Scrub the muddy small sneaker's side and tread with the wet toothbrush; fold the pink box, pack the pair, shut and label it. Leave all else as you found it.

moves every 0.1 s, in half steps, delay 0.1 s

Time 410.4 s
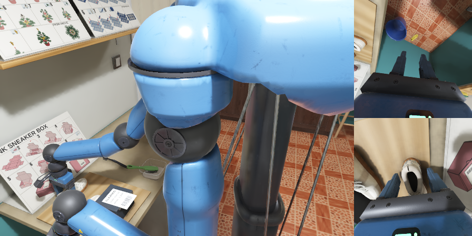C527 R372698450500600500409500542071e449616444 L413667358469595502493500400036e503636330

hold
R500500500
R500500500500500500460
R500498500500500500460
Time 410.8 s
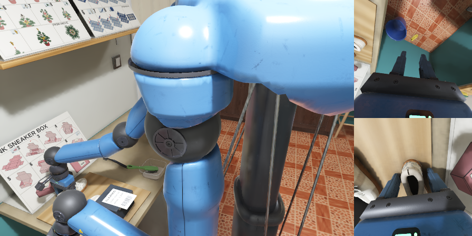C527 R373700450500600500409500542071e448615444 L413667358469595502493500400036e503636330

R500500500500500500460
R500500500
R500498500500500500460
R500498500500500500460
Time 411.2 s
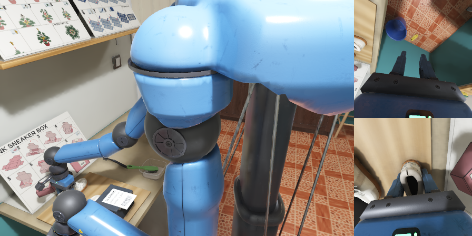C527 R372700450500600500409500542046e448615444 L413667358469595502493500400036e503636330

R500498500500500500490
R500498500500500500490
R500500500500500500490
hold
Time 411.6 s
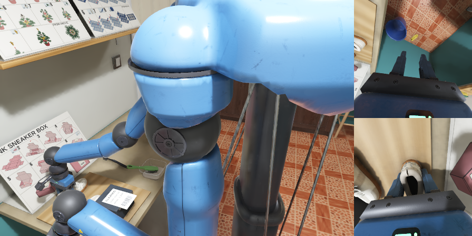C527 R372700450500600500409500542046e448615444 L413667358469595502493500400036e503636330

hold
hold
hold
R498490501500498506500 L495504524497520499503
